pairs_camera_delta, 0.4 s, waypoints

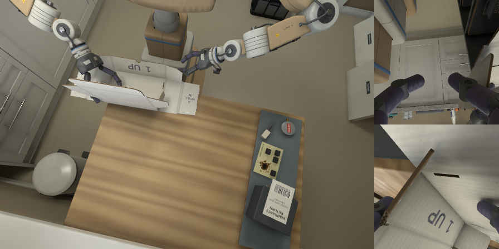R -305 -126 733, 40 81 43, 56 -59 58, 92, tips 0 -55 146, 0 54 146. L -18 -246 784, -76 1 65, -26 91 -32, 26, tips 0 21 146, 0 -22 147. Base. Camera 1547, 5 -28 -96

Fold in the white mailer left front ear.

R: position x=+0 y=+2 z=+15 rotation rx=-1.3 ry=-3.1 rz=+0.4 grip=+18 thumb thumb_x=+0 thumb_y=+4 thumb_z=+1 index index_x=+0 index_y=+21 index_z=-4 | L: position x=-14 y=+20 z=-18 rotation rx=-0.6 ry=+1.0 rz=+1.8 grip=+1 thumb thumb_x=+0 thumb_y=+1 thumb_z=+0 index index_x=+0 index_y=+0 index_z=+0 | base forward=+0 left=+0 turn_left=+0.0
